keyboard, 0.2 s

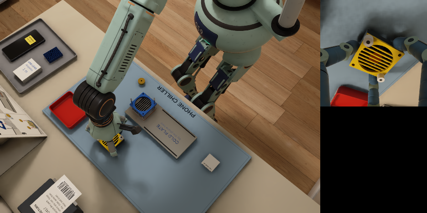R -156 855 331, 0 100 0, -69 0 -72, 60, tips 0 -32 146, 35 20 146, -36 21 146. Base. Camera 888, -1 89 46, 100 1 0

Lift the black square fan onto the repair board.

> f6 x15
